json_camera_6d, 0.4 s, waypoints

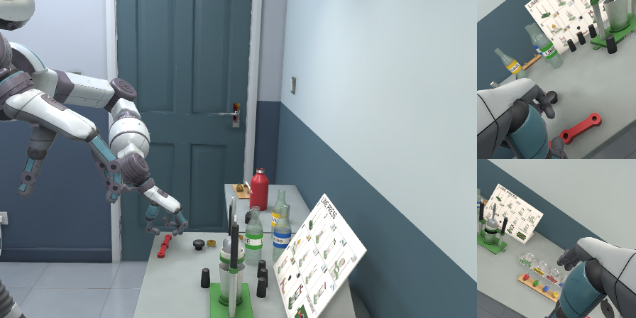R -281 49 798, -4 97 25, 100 3 7, 119, tips 21 -14 152, 30 130 154, 6 130 155. L -243 256 1613, -4 97 26, -100 -4 2, 23, tips 24 -28 133, 25 -89 135, 9 -54 93. Base. Camera 702, 4 -97 -25
{"right": {"position": [-0.281, 0.049, 0.798], "rotation": [-0.059, -0.251, 0.966, 0.997, 0.026, 0.067], "gripper": 0.119, "thumb": [0.021, -0.014, 0.152], "index": [0.030, 0.130, 0.154], "middle": [0.006, 0.130, 0.155]}, "left": {"position": [-0.243, 0.256, 1.613], "rotation": [-0.027, 0.254, -0.967, -0.999, -0.042, 0.017], "gripper": 0.023, "thumb": [0.024, -0.028, 0.133], "index": [0.025, -0.089, 0.135], "middle": [0.009, -0.054, 0.093]}, "base": [0.000, 0.000, 0.000]}

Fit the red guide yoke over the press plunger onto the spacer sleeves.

{"right": {"position": [-0.281, 0.049, 0.798], "rotation": [-0.059, -0.251, 0.966, 0.997, 0.026, 0.068], "gripper": 0.119, "thumb": [0.021, -0.014, 0.152], "index": [0.030, 0.130, 0.154], "middle": [0.006, 0.130, 0.155]}, "left": {"position": [-0.245, 0.285, 1.619], "rotation": [-0.027, 0.250, -0.968, -1.000, -0.019, 0.023], "gripper": 0.023, "thumb": [0.024, -0.029, 0.133], "index": [0.025, -0.089, 0.135], "middle": [0.009, -0.054, 0.093]}, "base": [0.000, 0.000, 0.000]}
